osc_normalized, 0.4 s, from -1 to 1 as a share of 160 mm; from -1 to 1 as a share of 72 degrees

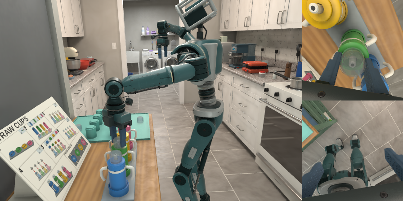R 316 -157 371, 0 0 -100, 0 -100 0, 110. L 190 691 145, 1 0 -100, -94 33 -1, 40. Base. Camera -205 1281 522, 38 -87 -30, -92 -39 -3

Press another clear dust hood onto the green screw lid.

[0.000, 0.000, 0.000, 0.000, 0.000, 0.000, -1.00, 0.002, 0.005, -0.041, 0.000, 0.000, 0.000, 0.55, 0.000, 0.000, 0.000]
